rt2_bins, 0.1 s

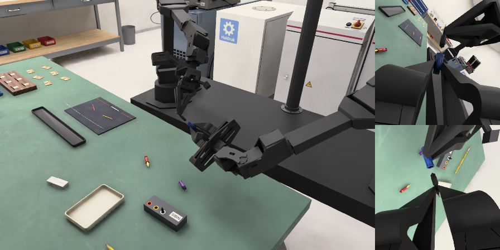R 404 -96 201, 61 17 -77, 51 67 54, 5. L 393 -47 157, -32 -94 -7, -77 22 60, 11. Camera 920 371 587, -65 -55 -53, -65 76 0

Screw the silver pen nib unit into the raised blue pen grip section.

0 127 129 128 129 129 130 248 128 128 129 127 130 128 228
